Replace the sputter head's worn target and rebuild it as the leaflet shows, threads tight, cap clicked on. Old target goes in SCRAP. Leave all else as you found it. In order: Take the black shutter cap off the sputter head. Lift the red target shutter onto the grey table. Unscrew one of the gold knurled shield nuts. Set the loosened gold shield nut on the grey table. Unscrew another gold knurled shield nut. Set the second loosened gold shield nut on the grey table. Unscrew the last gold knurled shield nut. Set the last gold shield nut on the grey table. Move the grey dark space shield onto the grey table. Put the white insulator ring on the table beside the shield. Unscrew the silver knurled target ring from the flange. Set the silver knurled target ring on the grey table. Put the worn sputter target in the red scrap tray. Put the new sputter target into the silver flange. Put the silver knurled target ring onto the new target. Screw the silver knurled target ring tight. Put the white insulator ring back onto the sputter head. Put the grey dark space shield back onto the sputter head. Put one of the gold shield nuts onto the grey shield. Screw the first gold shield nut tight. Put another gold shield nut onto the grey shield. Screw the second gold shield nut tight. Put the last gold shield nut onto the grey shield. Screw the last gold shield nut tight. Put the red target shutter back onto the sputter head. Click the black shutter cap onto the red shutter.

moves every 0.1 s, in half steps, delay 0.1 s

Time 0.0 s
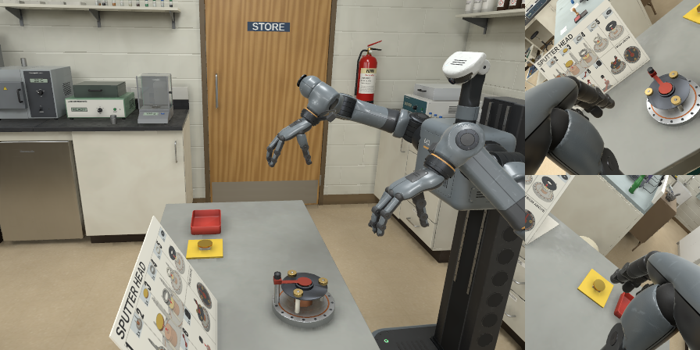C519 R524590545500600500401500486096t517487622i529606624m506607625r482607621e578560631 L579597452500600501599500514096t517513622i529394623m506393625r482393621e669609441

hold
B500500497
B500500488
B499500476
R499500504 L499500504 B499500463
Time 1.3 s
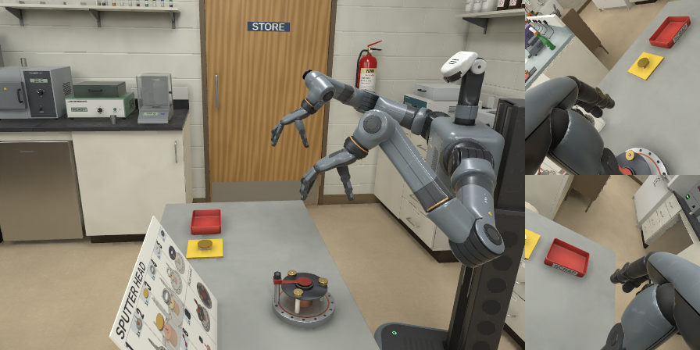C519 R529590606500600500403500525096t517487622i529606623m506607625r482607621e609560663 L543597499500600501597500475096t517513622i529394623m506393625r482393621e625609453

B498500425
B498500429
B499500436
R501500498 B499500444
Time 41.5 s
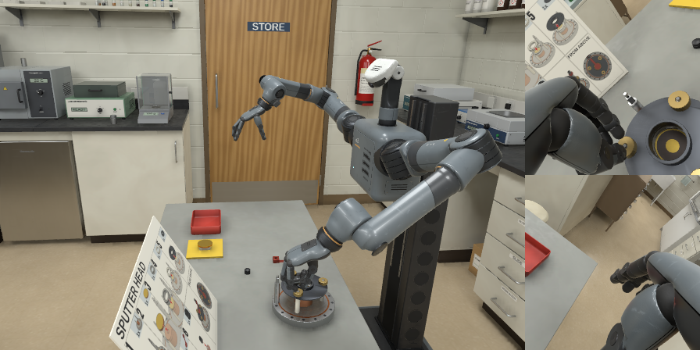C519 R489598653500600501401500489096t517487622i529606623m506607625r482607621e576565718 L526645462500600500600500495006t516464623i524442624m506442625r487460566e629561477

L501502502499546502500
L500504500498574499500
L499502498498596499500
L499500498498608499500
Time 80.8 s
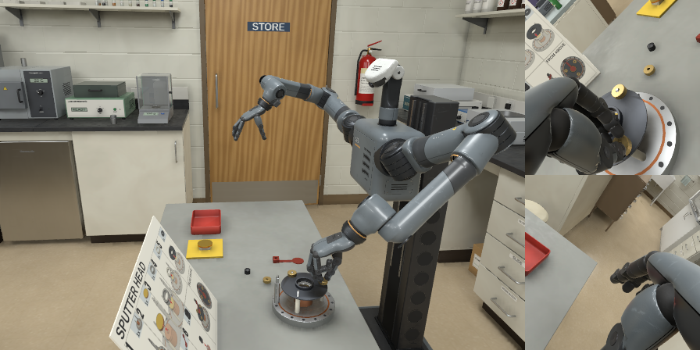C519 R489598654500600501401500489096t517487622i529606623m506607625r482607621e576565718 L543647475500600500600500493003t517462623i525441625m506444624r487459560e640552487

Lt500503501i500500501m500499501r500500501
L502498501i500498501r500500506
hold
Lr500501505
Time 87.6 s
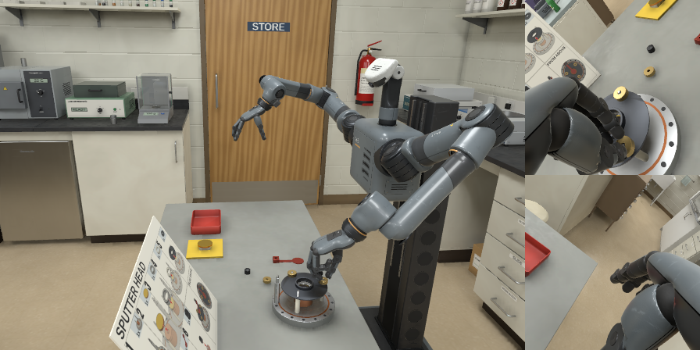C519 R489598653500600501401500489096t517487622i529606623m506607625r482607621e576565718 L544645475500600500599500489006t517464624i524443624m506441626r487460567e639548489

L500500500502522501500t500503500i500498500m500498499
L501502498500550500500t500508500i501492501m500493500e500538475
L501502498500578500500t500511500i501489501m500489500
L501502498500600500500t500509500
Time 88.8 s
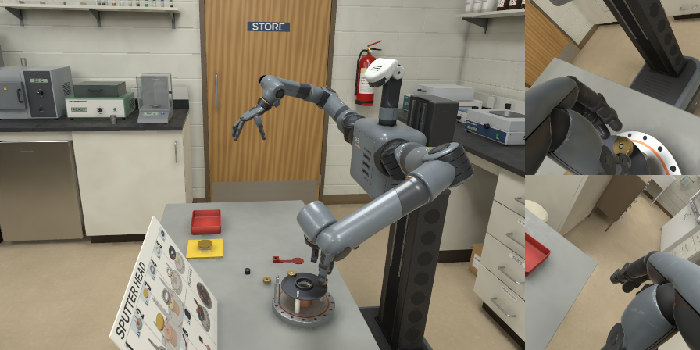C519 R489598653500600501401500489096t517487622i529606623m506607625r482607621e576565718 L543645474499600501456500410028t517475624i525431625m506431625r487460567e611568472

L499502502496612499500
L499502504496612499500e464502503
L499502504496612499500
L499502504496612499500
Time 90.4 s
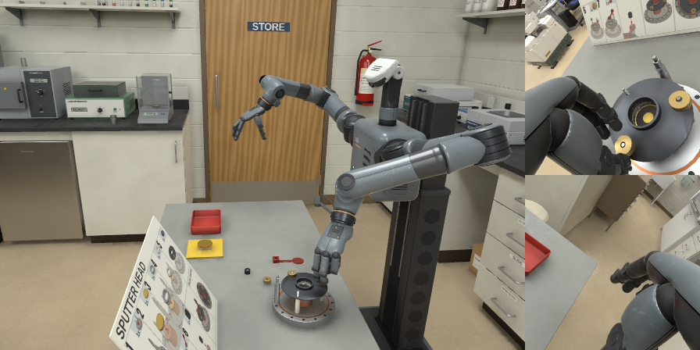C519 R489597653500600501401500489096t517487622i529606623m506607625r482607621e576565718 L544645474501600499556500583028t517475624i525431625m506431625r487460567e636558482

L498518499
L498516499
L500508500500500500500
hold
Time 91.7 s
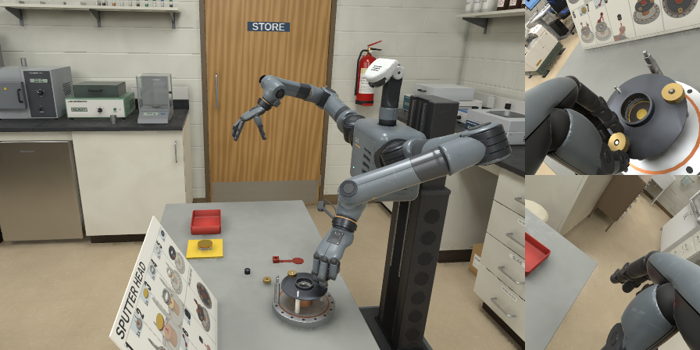C519 R489598653500600501401500489096t517487622i529606623m506607625r482607621e576565718 L543649474500600500555500583018t516473624i525437625m506440625r487460567e635558481

L499502502502444501500t501496499i500503499m500501499
L498502501502420499500t501491498i500506499m500503498r500500499
L497502503502400499500t502486497i499507498m500504497r500500497
L497502503501394498500t502485496i499507498m500505497
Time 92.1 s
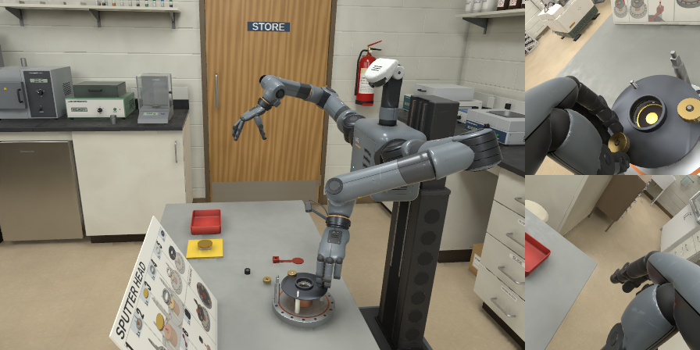C519 R489597653500600501401500489096t517487622i529606623m506607625r482607621e576565718 L543649474499600501520499598018t516473624i525437625m506441625r487460566e627561477

L495502503501394498500t503486497r500500497
L496502501501392498500m500505498r500500497
L496502501502392499500t504487497i499508498r500500497
L496502499502392499500
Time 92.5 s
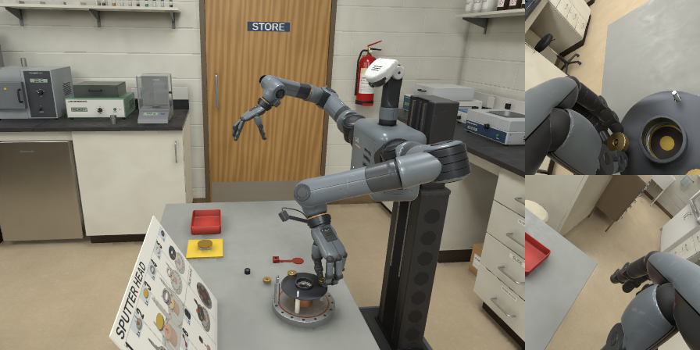C519 R489598653500600501401500489096t517487622i529606623m506607625r482607621e576565718 L543649474499600500444499583016t515471623i525437625m506441624r487460563e608567473

L496502499502392499500t504488497r500500497
L497500497502392499500e471512500
L497500495502392501500
L498500493502392501500r500499498
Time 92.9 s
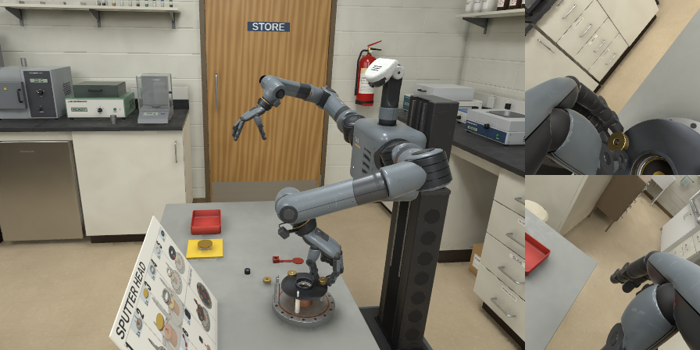C519 R489598653500600501401500489096t517487622i529606623m506607625r482607621e576565718 L543649475500600500401500517016t515471624i525437625m506441625r487460559e599571472

L500498494502392501500
L500498492502392501500
L500498492502392501500t504488497m500506497r500499499
L502496492502390501500
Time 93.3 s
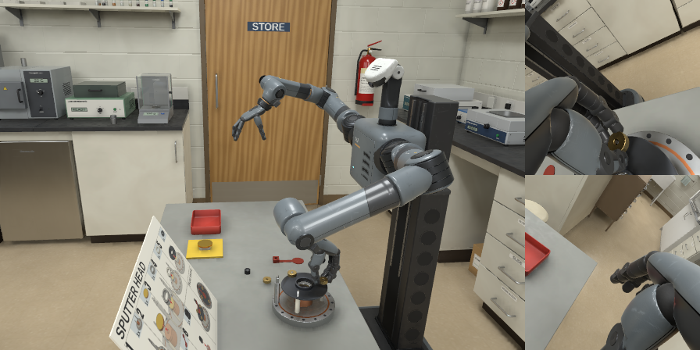C519 R489598654500600501401500489096t517487622i529606623m506607625r482607621e576565718 L543649475500600500419500441016t515470623i525437625m506441625r487459557e601572472

L502496492500390500500
L503498495500392500500
L503498495501392502500
L505498495501392502500e579460523
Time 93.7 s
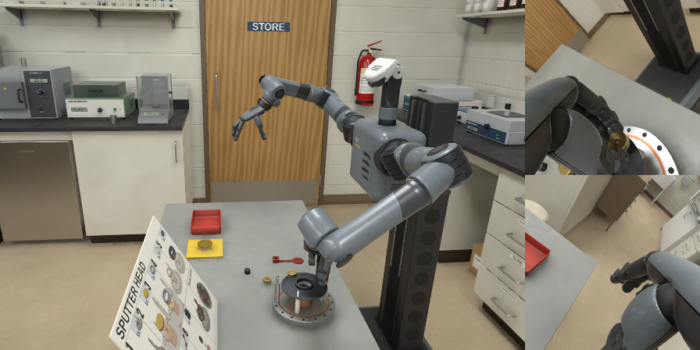C519 R489598654500600501401500489096t517487622i529606623m506607625r482607621e576565718 L543649475501600500486500401015t517470624i525436625m506442624r487458557e613568472

L505500497501392502500
L504500499501390502500
L506500500502390501500t501488497i499510497m500504499r500499500e572462540
L506500500502392501500
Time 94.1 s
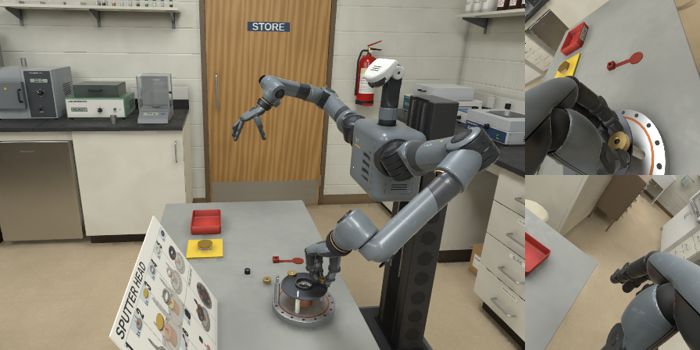C519 R489598653500600501401500489096t517487622i529606623m506607625r482607621e576565718 L543649475500600500562500421015t517470624i525436625m506442624r487458557e629559478

L506500502501400502500
L503496503499436502500
L503494503
L501490502
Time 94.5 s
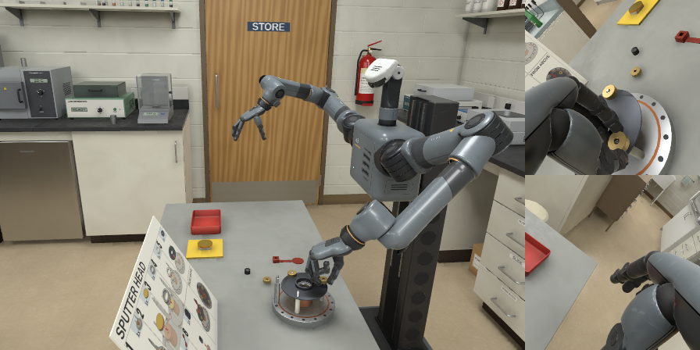C519 R489598653500600501401500489096t517487622i529606623m506607625r482607621e576565718 L543649475500600500597500477015t516470623i525436625m506441625r486457557e638552486

L502486501
L504480501
L501474502t502493498i499509497m500503498
L498464506500504500500t502491497
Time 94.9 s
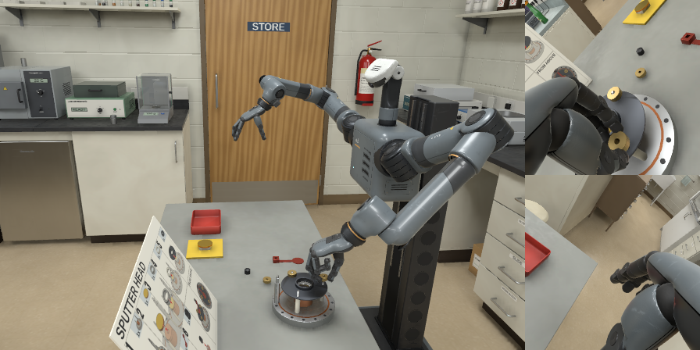C519 R489598653500600501401500489096t517487622i529606623m506607625r482607621e576565718 L543646475500600500598500478015t516470624i525436625m506442625r486457557e639551487

L493458511500514500500t501491498m500502499e507496506
L477466531500542500500t501489498e490514485
L462476550500570500500e465530462
L455490558501586498500t501488497e441540449
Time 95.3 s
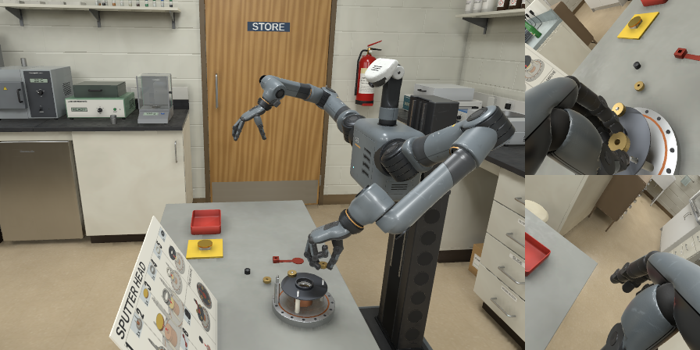C519 R489598653500600501401500489096t517487622i529606623m506607625r482607621e576565718 L541638478499600500593501464015t517471624i525437625m506442624r486457557e639550488

L455500558500592500500t502487497m500503499e425546447
L460502558500592500500e416554451
L462502556498592499500i499509498
L463506554498592499500i499510497
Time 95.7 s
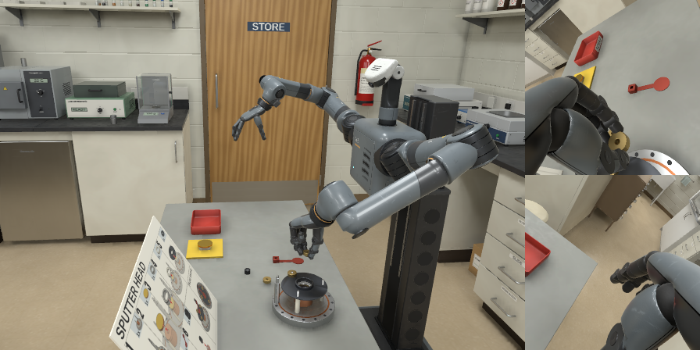C519 R489598653500600501401500489096t517487622i529606623m506607625r482607621e576565718 L532637491499600500550501414015t517471624i525437625m506442624r486457557e624560477

L463512552500592500500
L467524547500592500500
L471538540498590499500
L477550533498590499500
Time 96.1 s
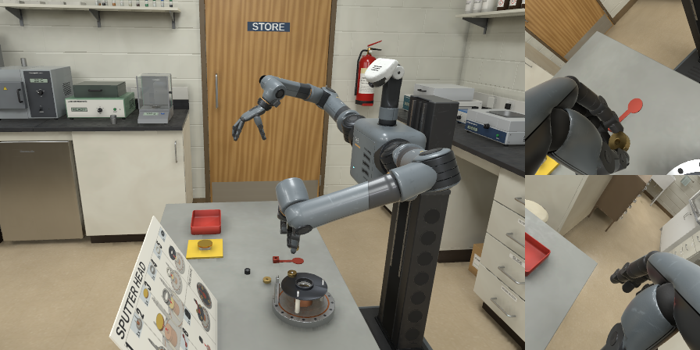C519 R489598653500600501401500489096t517487622i529606623m506607625r482607621e576565718 L525640502499600500483500402015t517471624i525437625m506442624r486457557e601573472

L483562526498592499500
L489570520498590499500
L492574514498586499500t501488496
L494570509498564501500
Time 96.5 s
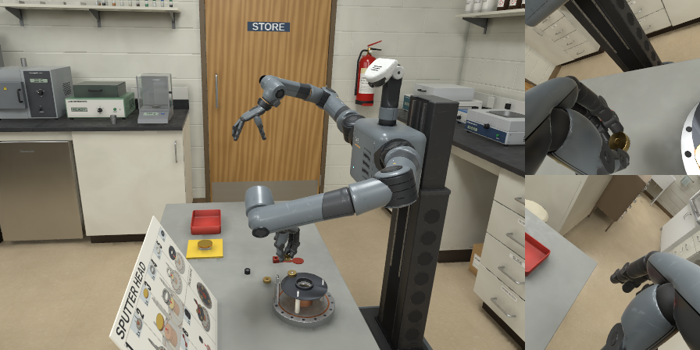C519 R489598653500600501401500489096t517487622i529606623m506607625r482607621e576565718 L520653508500600501424500435015t517471624i525437625m506442624r486457557e581584475

L497562505498540501500
L499546502498520499500e478512513
L502530501
L501514498
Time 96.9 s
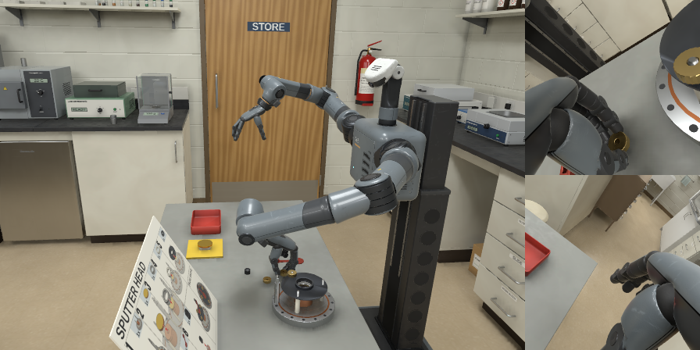C519 R489598653500600501401500489096t517487622i529606623m506607625r482607621e576565718 L519666509500600500406500465015t516471623i525437625m506442624r486457557e572590480

hold
hold
hold
Lt501494499i500504499m500501500
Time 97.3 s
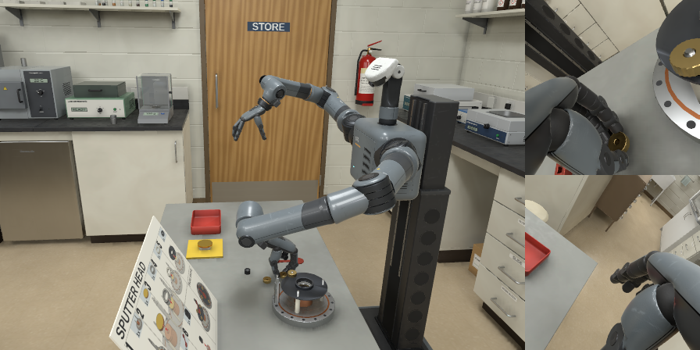C519 R489598653500600501401500489096t517487622i529606623m506607625r482607621e576564718 L519667509500600500406500465015t516471623i525438625m506442624r486457557e572590480

Lt500501500i500501500m500501500
Li500499500m500499500
Lt500501500i500498500m500498500
Lt500501500i500497500m500497500
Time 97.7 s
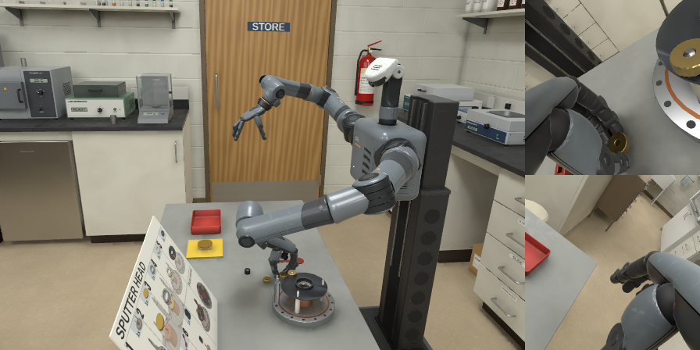C519 R489598653500600501401500489096t517487622i529606623m506607625r482607621e576564718 L519667509500600500406500465017t516473624i525437625m506442624r486457557e572590480

Lt500502500i500496500m500496500
Lt501509500i501490500m500486500r500501504
Lt501512500i501487500m500486500r500501505
Lt501512500i501487500m500490500r500501505
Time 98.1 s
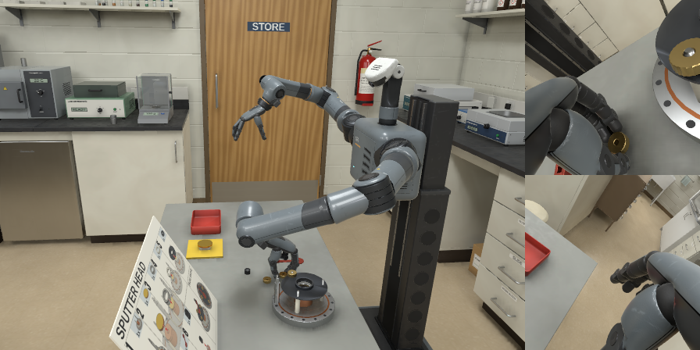C519 R489598653500600501401500489096t517487622i529606623m506607625r482607621e576564718 L519667509500600500406500465028t516476623i525432624m506433625r487458559e572590480

Lt501509500i501491500r500501505
L502504501r500501505
Lt500498500r500501504
Lt500494500i500500501m500501500
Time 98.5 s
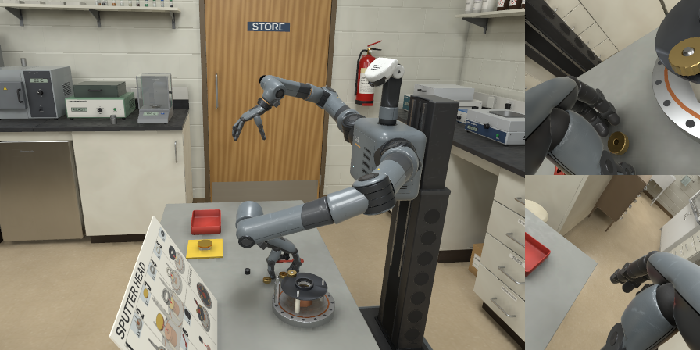C519 R489598653500600501401500489096t517487622i529606623m506607625r482607621e576564718 L519667509500600500406500465045t517487623i526423624m506427624r487459565e572590480

Lt500489499i500503500m500503499r500500499
Lt500485498i500505500m500505499r500500497
Li500506499
Lt500492499i500506500r500500497
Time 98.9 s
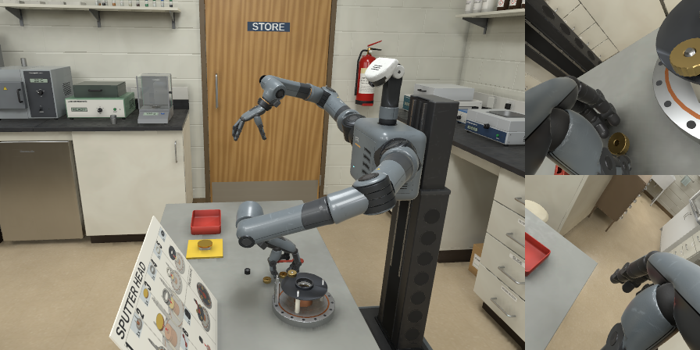C519 R489598653500600501401500489096t517487622i529606623m506607625r482607621e576564718 L519667509500600500406500465031t517474622i526424624m506431623r487459564e572590480

L501502498t500507502i500502501m500496501r500500503
L501500498m500495501
L500498500
L500488500r500500501
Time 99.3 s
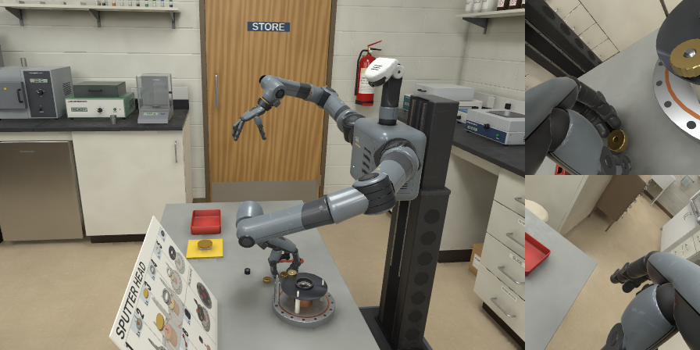C519 R489598653500600501401500489096t517487622i529606623m506607625r482607621e576564718 L519667509500600500406500465034t517478624i526427625m506428624r487460566e572590480

L501472498
L501460496499520502500
L503452497499556502500
L503448495500582500500
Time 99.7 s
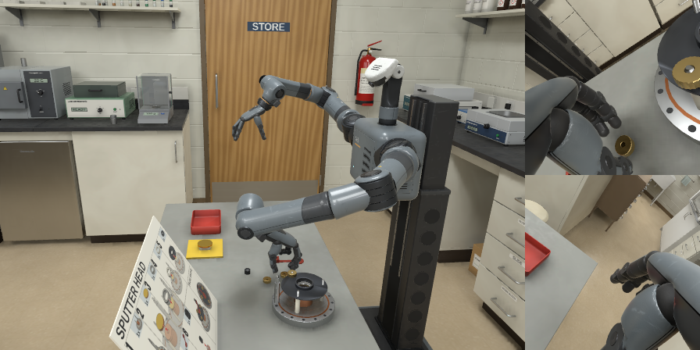C519 R489598653500600501401500489096t517487622i529606623m506607625r482607621e576564718 L519660508499600500403499476036t517479624i526427625m506427624r487460567e573588479

L502452492500590500500e490462508
L502456492500592500500e496444507
L503458490498594501500e505436505
L505460489498594501500e519448497
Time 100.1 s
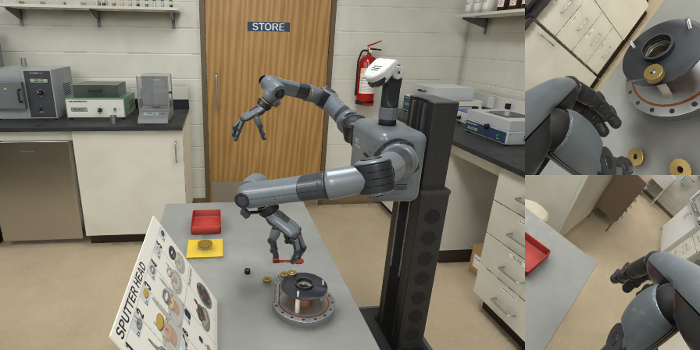C519 R489598653500600501401500489096t517487622i529606623m506607625r482607621e576565718 L520650506499600501409499542036t517479624i526427625m506427624r487460567e571579481

L506462487498592499500e534462488
L505464483498592499500e545464485
L504468478498592501500
L505472472499592502500
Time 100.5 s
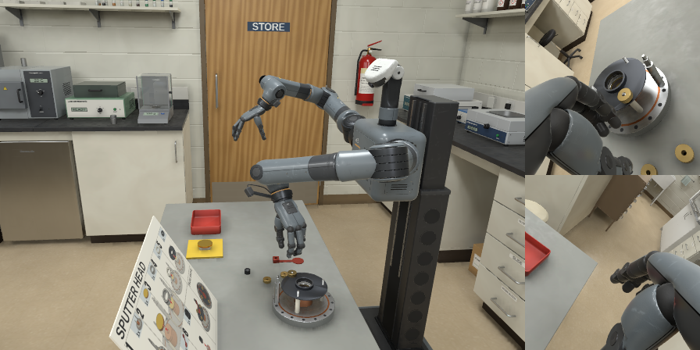C519 R489598653500600501401500489096t517487622i529606623m506607625r482607621e576565718 L520642503500600500458500591036t517479624i526427625m506427624r487460567e578569479

L506476469499592502500
L507480465498594501500
L508486461498594501500
L509490457499592502500
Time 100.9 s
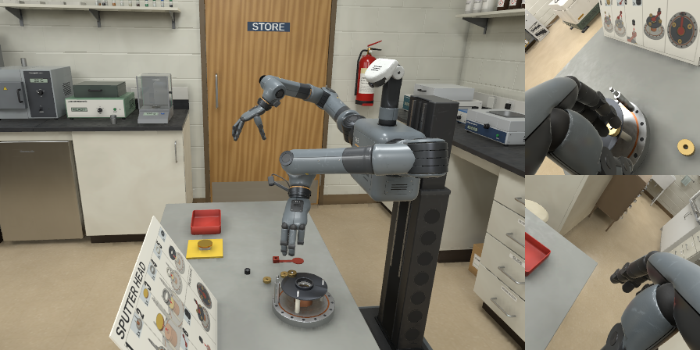C519 R489598653500600501401500489096t517487622i529606623m506607625r482607621e576565718 L521637496500600500527500596036t517479624i526427625m506427624r487460567e598565474

L509490453499592502500
L509492453499586502500
L508494456499576502500
L505494466499554502500
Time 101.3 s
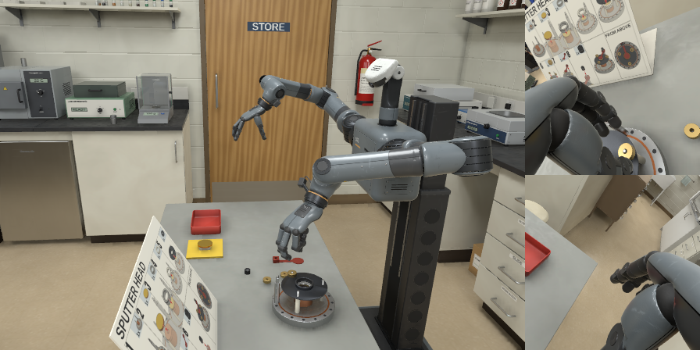C519 R489597653500600501401500489096t517487622i529606623m506607625r482607621e576565718 L523636487500600500580500559036t517479624i526427625m506427624r487460567e624563476

L501496480501524502500
hold
L498502499
hold
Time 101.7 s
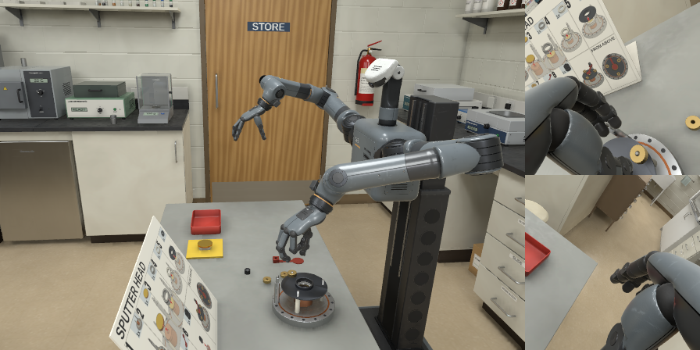C519 R489598653500600501401500489096t517487622i529606623m506607625r482607621e576565718 L524635483500600500590500544036t517479624i526427625m506427624r487460567e631563478

L500504500t500493500i499507500m500505501
L500510500t500487500i499512500m500511501
L500514500498500499500t500487500i499514500m500512500
L498518499499500498500t500493499i499507499
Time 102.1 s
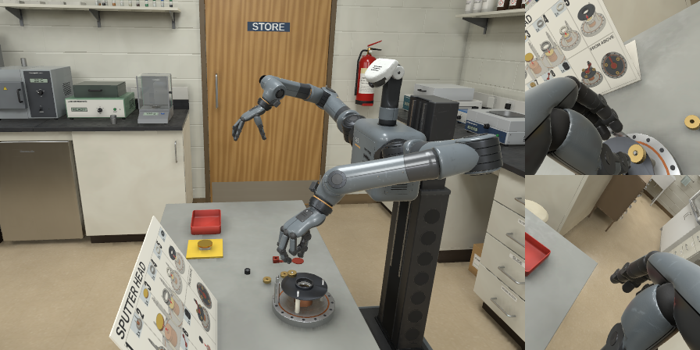C519 R489598653500600501401500489096t517487622i529606623m506607625r482607621e576565718 L524637483500600500589500545020t517471624i525436625m506434625r487460567e631563478

L498520499t500495499i500505499m500506499
L500520500t500495498i500504499m500503499
L500518500498500499500t499500500i500501500m500502500
L500518500t500498499i500501499m500502499
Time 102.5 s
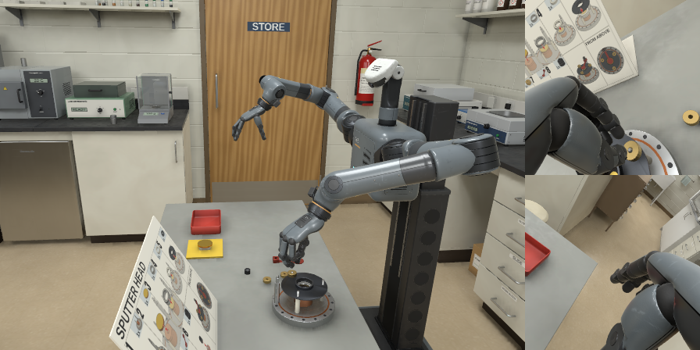C519 R489598653500600501401500489096t517487622i529606623m506607625r482607621e576565718 L523641483501600500590499545005t517464623i524443624m506441624r487460567e629563477

L500516500t501490497i500505498m500506498r500500498
L500514500t500501500i500499500m500501500r500501500
L500512500t501494498i500503499m500503499r500500499
L500510500t502487495i499507498m500506497r500500497
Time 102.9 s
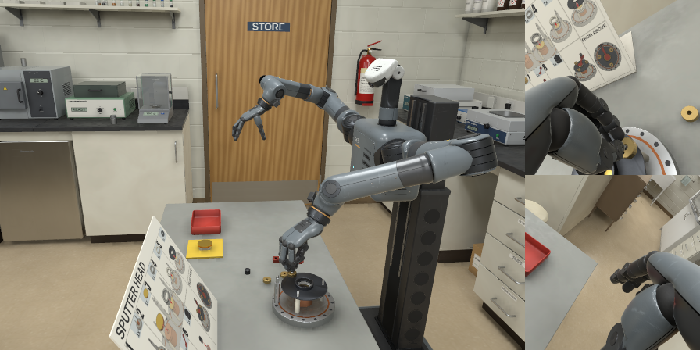C519 R489598653500600501401500489096t517487622i529606623m506607625r482607621e576565718 L523644483501600499590499545000t517460622i524445623m506445623r487460566e627563476

L500510500t500502501i500498501m500499501r500500501
L502512501501500502500t500497500i500501500m500501500r500500499
L502514501501496502500t499507503i500497501m500495502r500500503
L502512501502492501500
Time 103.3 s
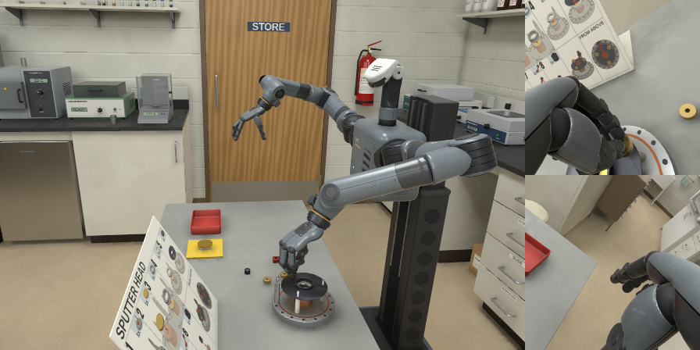C519 R489598653500600501401500489096t517487622i529606623m506607625r482607621e576565718 L523647483500600500589500545000t517458621i524445624m506446623r487460565e626563476

L502514501501476498500t500506502i500496501
L502514501501452498500t500508502m500498501
L501516502503426497500t500509502i500495501
L499516502503406497500t500510503i500495502
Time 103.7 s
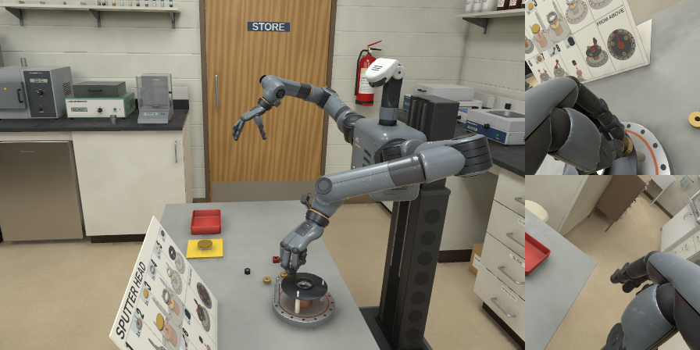C519 R489598654500600500401500489096t517487622i529606623m506607625r482607621e576565718 L523647483499600500575501566000t517458622i524445624m506443624r487460567e623563475

L499518502501396496500t500511503
L499518502501392496500t500508502e389514495
L499518502501390496500t501499500i500499500m500501500r500500498
L498518501501392496500t501494498i500501499m500504499r500500497
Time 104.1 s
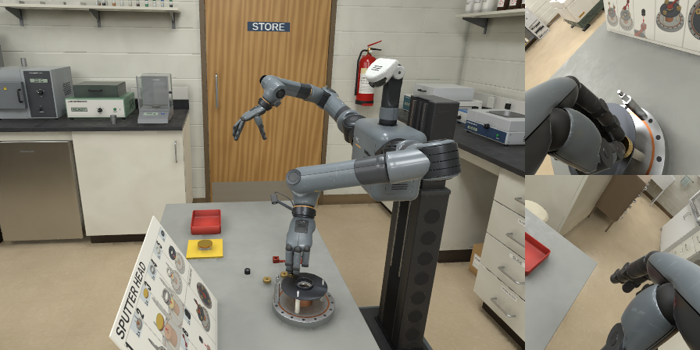C519 R489597654500600501401500489096t517487622i529606623m506607625r482607621e576565718 L523646483499600500507500600001t517461622i524445624m506443624r487460567e605566473

L498520501503392497500
L498520501503392497500r500500497
L498518501501392496500t500494498i500502500r500500497
L498518501501392498500t501494498m500504499r500500497
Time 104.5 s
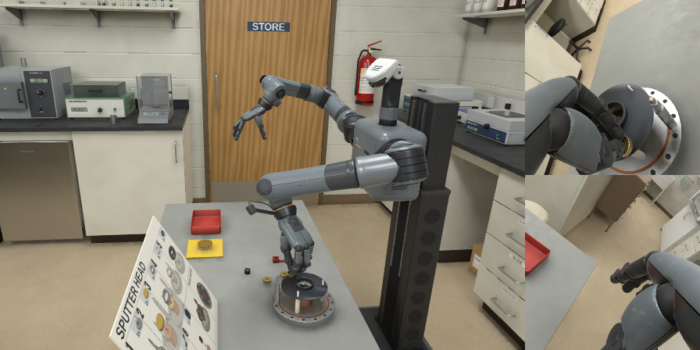C519 R489597654500600501401500489096t517487622i529606623m506607625r482607621e576565718 L523646483499600500433500574000t517458622i524445623m506444623r487460563e587570475

L498518499502392499500r500500497
L501516498504392499500t502496499m500501499r500500497e478522504
L501514498504392499500t501499500i500499501m500499500
L501514498502392499500t501501501i500498501m500498501r500499498
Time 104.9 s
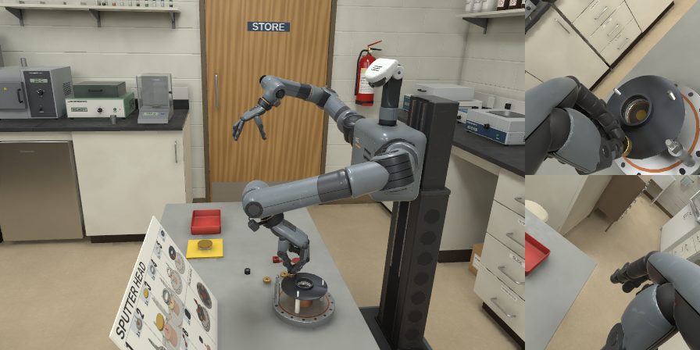C519 R489598654500600500401500489096t517487622i529606623m506607625r482607621e576565718 L523646483499600499400499493000t516457621i524447623m506447623r487460559e580575477

L501514496502392499500t501502501i500497501
L501512496504392499500t501503501i500496501m500498501r500499500
L502512494504390499500r500500502
L502512494502390499500t501504502r500500503
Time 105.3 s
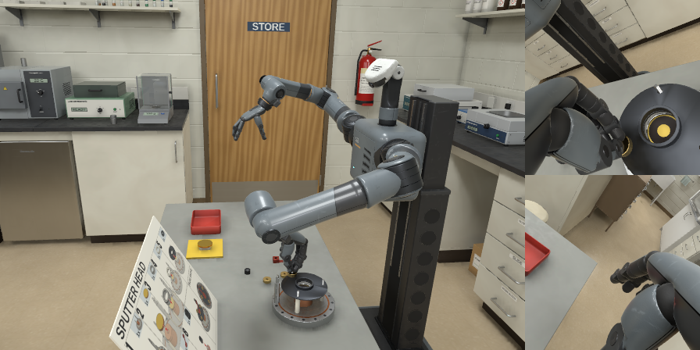C519 R489598654500600500401500489096t517487622i529606623m506607625r482607621e576565718 L523647483499600500436499423000t516458621i524446623m506445623r487459559e587577474

L502510494502392499500t501503501r500500503
L503510497502392499500t501502501i500498501
L503510497502390499500
L503510497502390501500t501503501
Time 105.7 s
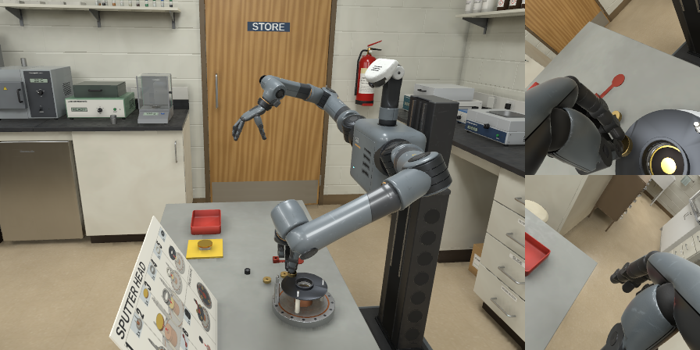C519 R489598654500600500401500489096t517487622i529606623m506607625r482607621e576565718 L523647483500600499501499400000t516458622i524446623m506444624r487459562e599574472

L504510499502392501500
L504512501502392501500i500498501
L504512501502394499500
L504512501502400499500e555472519
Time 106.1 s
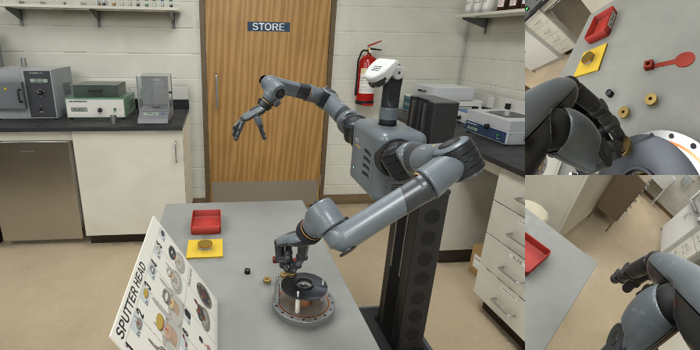C519 R489597653500600501401500489096t517487622i529606623m506607625r482607621e576565718 L524647484500600499573500432000t516458622i524446623m506444624r487459562e617565474

L501508502502416501500e535474518
L501498502501454502500t501502501
L501492502502486501500
L499490502
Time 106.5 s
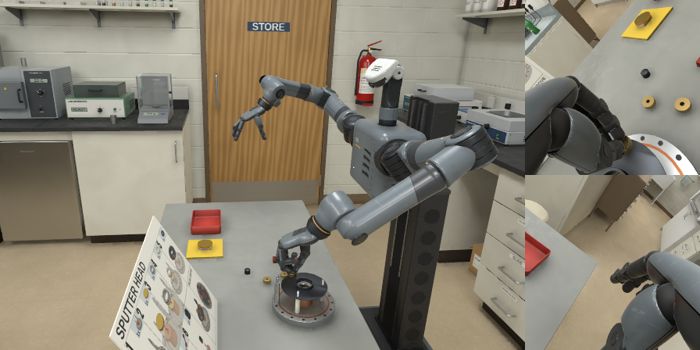C519 R489598653500600501401500489096t517487622i529606623m506607625r482607621e576565718 L524646484500600500597500474000t517460622i524444624m506444624r487459562e626559478

Lt500504501i500498501m500498501r500501505
hold
L500500500
L498500499500506500500
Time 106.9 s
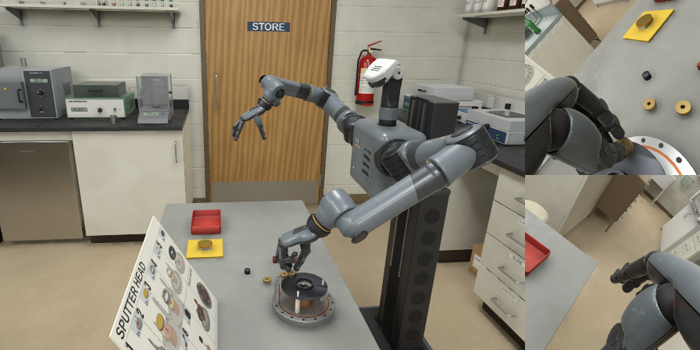C519 R489597653500600501401500489096t517487622i529606623m506607625r482607621e576565718 L524646484500600500597500474004t517463623i524442625m506442625r487460566e626559478

L498500499500528500500
L501500498500554500500
L501500498498584499500
L499500498498608499500
